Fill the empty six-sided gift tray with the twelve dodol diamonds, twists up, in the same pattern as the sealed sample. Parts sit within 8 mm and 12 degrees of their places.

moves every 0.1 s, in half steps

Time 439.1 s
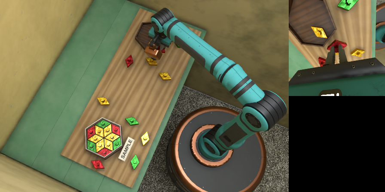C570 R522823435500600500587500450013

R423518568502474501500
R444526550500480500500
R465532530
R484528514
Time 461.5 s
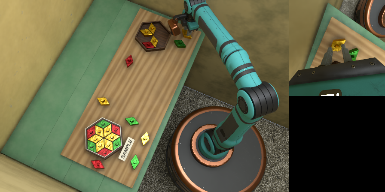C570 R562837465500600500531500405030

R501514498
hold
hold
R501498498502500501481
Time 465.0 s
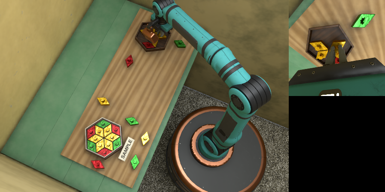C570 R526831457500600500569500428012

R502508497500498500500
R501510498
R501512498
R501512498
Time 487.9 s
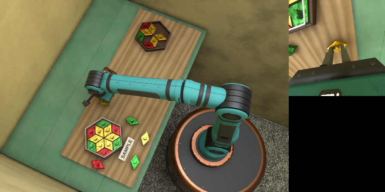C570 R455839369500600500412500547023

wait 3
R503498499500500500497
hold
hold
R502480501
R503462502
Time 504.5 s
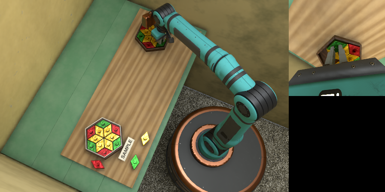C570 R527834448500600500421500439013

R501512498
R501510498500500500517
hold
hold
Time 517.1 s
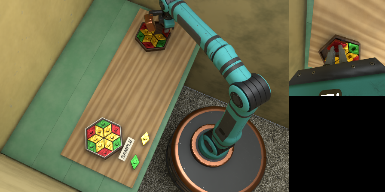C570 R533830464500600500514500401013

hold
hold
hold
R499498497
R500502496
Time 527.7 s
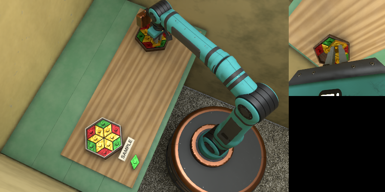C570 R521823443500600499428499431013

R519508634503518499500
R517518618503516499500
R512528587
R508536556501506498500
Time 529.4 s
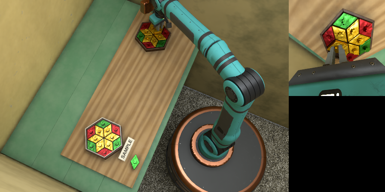C570 R524832467500600500421500439013

R502512497
R502512497
R501510498
R501512498
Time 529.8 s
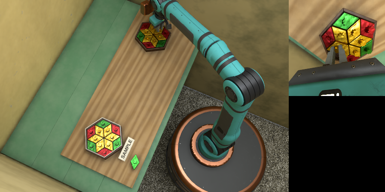C570 R525835467500600500421500439013

R501512498
R501510498500498500517
hold
hold
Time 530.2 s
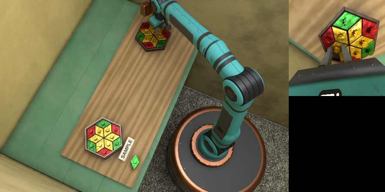C570 R525837467500600500421500439030

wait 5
R499496494
hold
hold
hold
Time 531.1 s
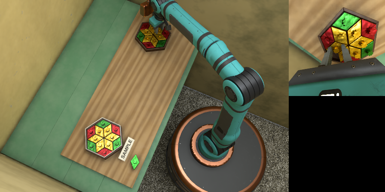C570 R524836467500600500421500439030

hold
R502480497
R501462491
R497448467500496500500
R489448437500492500500
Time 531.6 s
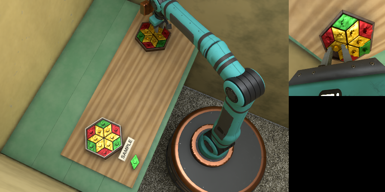C570 R524832465500600500421500438030

R482460402500488500500
R479474377500486500500
R477488362500484500500
R477494357500482500500
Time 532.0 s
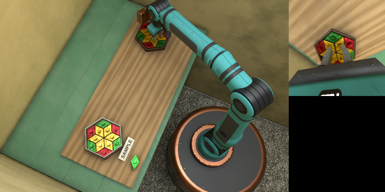C570 R521827451500600500425500433030

R476498356500482500500
R476498356500480500500
R476498356499482502500
R477498354499482502500
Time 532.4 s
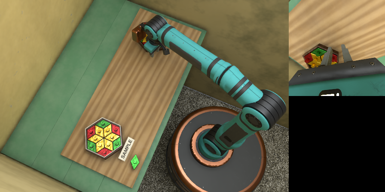C570 R517827428501600501433501426030

R478498355499482502500
R477498354497482501500
R476498356497482501500
R476498356497482501500
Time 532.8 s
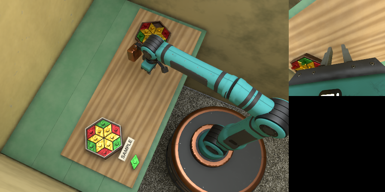C570 R512827401500600501442501419030

R477498357499480502500
R477498357499480502500
R476498356499482502500
R476498356498482499500
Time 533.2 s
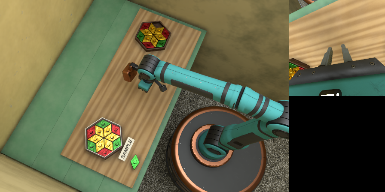C570 R508827378500600501451501413030

R476498356497482501500
R476498356497482501500
R476500356497482501500
R476498356497482501500
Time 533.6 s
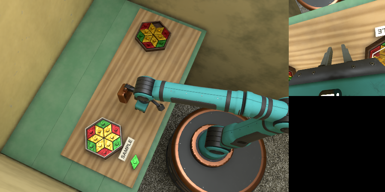C570 R504827354500600501460501408030

R476498356497482501500
R476498356497482501500
R476498356497482501500
R476500356497480501500
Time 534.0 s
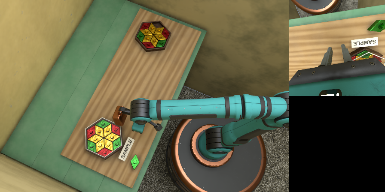C570 R500827331500600501470501405030

R476500356497480501500
R476500356499482502500
R478500364499484502500
R479504377498484499500
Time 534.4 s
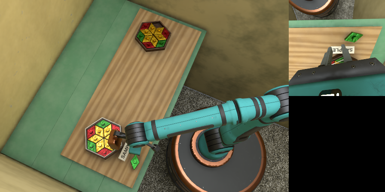C570 R496827308500600501480501402030

R482508402498488499500
R488510427498490499500
R494512456
R499510478
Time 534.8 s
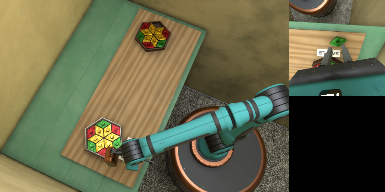C570 R493829294500600501487501401030

hold
hold
R500500500
hold
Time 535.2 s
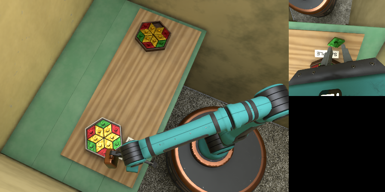C570 R493830294500600500487500401030

hold
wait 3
R503498502
R504498505
hold
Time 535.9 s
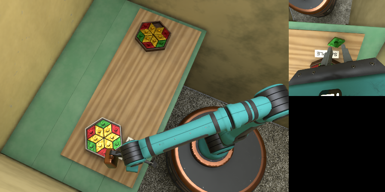C570 R493830294500600500487500401030

hold
hold
hold
R503508502
R505518503
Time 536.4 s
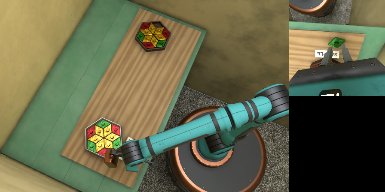C570 R493831294500600500487500401030

R507532504499498502500
R505536503
R505534503
R502526501500498500500
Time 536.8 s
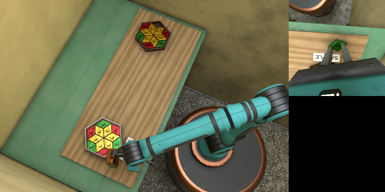C570 R494837295500600500488500401030

R502514501
hold
hold
R503498499500500500481
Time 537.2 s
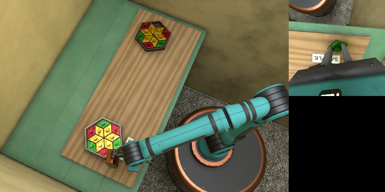C570 R494838295500600500488500401030

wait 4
R502498501500500500497
hold
hold
R502478501
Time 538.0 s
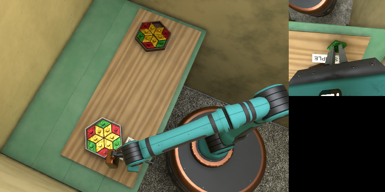C570 R494838295500600500488500401013

R502458504
R506432518500498500500
R510418541500492500500
R514426577500484500500
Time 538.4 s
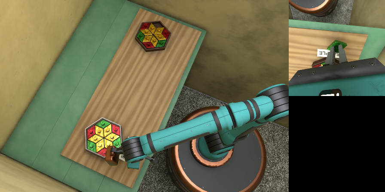C570 R494828298500600500491500400013

R520442609499478502500
R523466631500474500500
R526482641500472500500
R526492645502470501500
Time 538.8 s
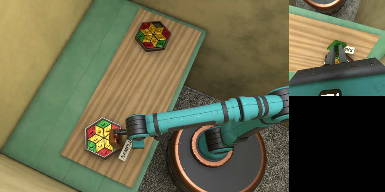C570 R498823319500600499505499400013

R526498645502470501500
R525498647502470501500
R525500647503470499500
R525500647503470499500
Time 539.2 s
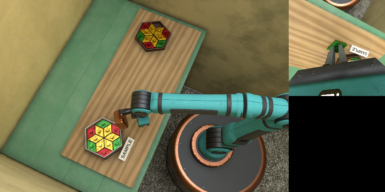C570 R501823343500600499522499402013

R525500647503470499500
R526498645503470499500
R525498647503470499500
R525500647503470499500
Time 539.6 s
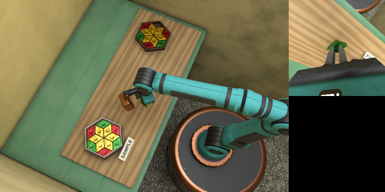C570 R505822366500600499538499408013

R525500647503470499500
R525500647503470499500
R525498647502470501500
R525498647502470501500
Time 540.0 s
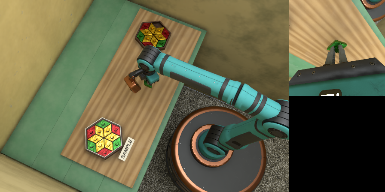C570 R509822390500600499553499415013

R525500647503470499500
R525500647503470499500
R525500647503470499500
R525500647503470499500
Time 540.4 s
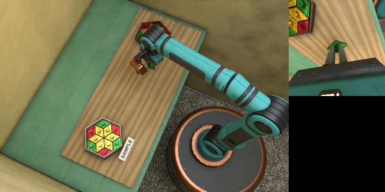C570 R513823414499600499567500426013

R525500647503470499500
R523500646501470498500
R524500644501470498500
R524500644501470498500
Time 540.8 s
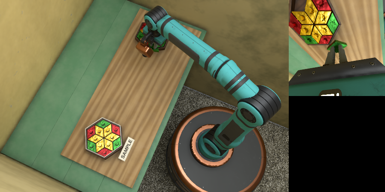C570 R517823438500600499579500438013

R525500647503470499500
R523500646503470499500
R524502644503470499500
R521508635503472499500
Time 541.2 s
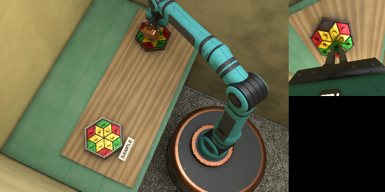C570 R521823462500600499588500453013

R520516620503474499500
R514528588501482498500
R509536557501488498500
R505532526
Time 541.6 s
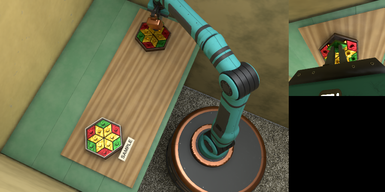C570 R523828476500600499592500462013

R503522511
R502512501
R500506500
hold
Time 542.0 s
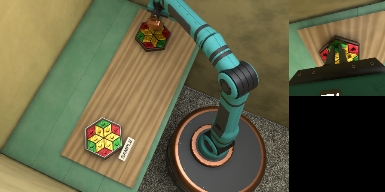C570 R523830477500600500593500462013

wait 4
R500498496
R500496493
hold
R500496496
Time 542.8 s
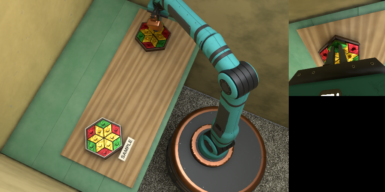C570 R523830477500600500593500462013

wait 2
R502498497
R501500494
R502504492
R501506494
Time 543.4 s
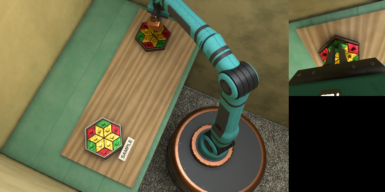C570 R523831476500600500593500462013

R502508497
R502510497
R502512497
R500514496
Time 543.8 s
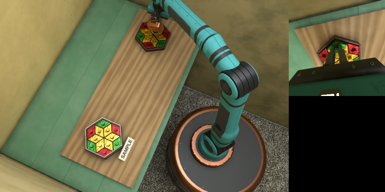C570 R523833476500600500593500462013

R501512498
R501510498
R501510498
R501510498
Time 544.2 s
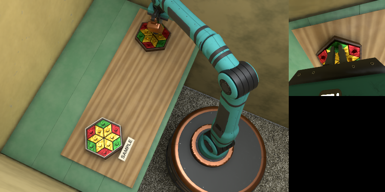C570 R523835476500600500593500462013

R499508497500498500517
hold
hold
hold
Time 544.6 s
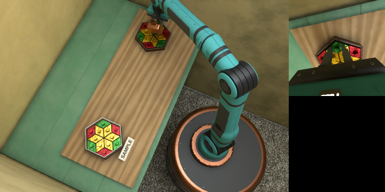C570 R523837476500600500593500463030

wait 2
R502480497
R502458497502502501540
R499426490502502501540
R494402480500500500540
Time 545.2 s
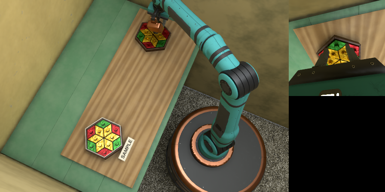C570 R523832476500600500593500462064

R482392456500500500540
R474394432500500500528
R466408411
R462422402
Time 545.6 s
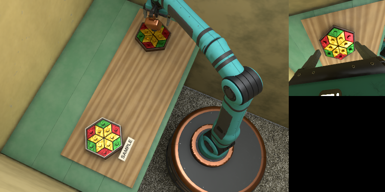C570 R519815467500600500593500462110

R464438405
R469450417
R476462436
R482474456
